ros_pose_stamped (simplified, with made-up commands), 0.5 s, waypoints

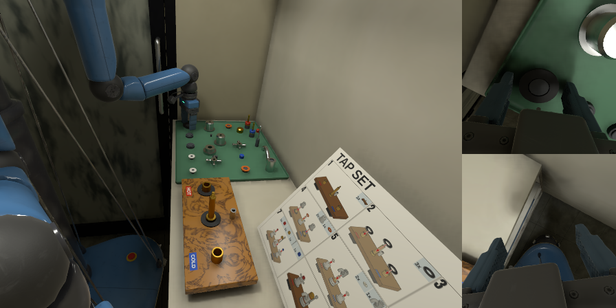R 344 -463 133, 18 -16 -97, -68 -73 0, 94. L 316 440 24, 0 0 -100, 56 -83 0, 67. Base. Camera 433 -507 511, 8 83 -56, 99 -2 11
right_pose: {position: {x: 0.3438, y: -0.4626, z: 0.1326}, orientation: {x: 0.924, y: -0.362, z: 0.117, w: 0.043}}
right_gripper: {position: 0.0940}
left_pose: {position: {x: 0.3158, y: 0.4400, z: 0.0240}, orientation: {x: 0.955, y: 0.295, z: -0.003, w: 0.001}}
left_gripper: {position: 0.0670}
base: {forward: 0.0000, left: 0.0000, turn_left: 0.000}

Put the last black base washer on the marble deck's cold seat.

right_pose: {position: {x: 0.3437, y: -0.4628, z: 0.1325}, orientation: {x: 0.924, y: -0.362, z: 0.117, w: 0.043}}
left_pose: {position: {x: 0.3158, y: 0.4403, z: 0.0242}, orientation: {x: 0.954, y: 0.299, z: -0.002, w: 0.001}}
left_gripper: {position: 0.0430}
base: {forward: 0.0002, left: 0.0000, turn_left: 0.000}
